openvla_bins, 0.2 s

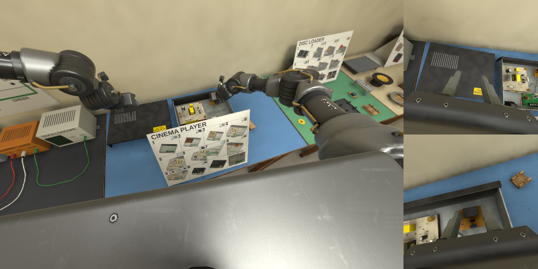R 88 -236 873, -16 -10 98, 96 -24 13, 46. L -323 -136 605, -9 -10 99, 99 -15 8, 46. Base. Camera 702, 0 -48 -88

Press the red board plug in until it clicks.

119 127 111 122 130 127 106 128 128 128 128 128 128 106 128 128 128
